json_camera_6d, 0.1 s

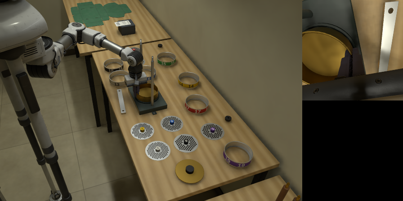R -81 -37 1549, 0 77 64, -94 21 -26, 3. Base. Camera 1034, 0 -76 -65
{"arm": {"position": [-0.081, -0.037, 1.549], "rotation": [0.338, 0.607, -0.719, -0.941, 0.214, -0.261], "gripper": 0.003}, "base": [0.000, 0.000, 0.000]}

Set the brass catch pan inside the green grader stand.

{"arm": {"position": [-0.081, -0.033, 1.552], "rotation": [0.338, 0.607, -0.719, -0.941, 0.217, -0.259], "gripper": 0.000}, "base": [0.000, 0.000, 0.000]}
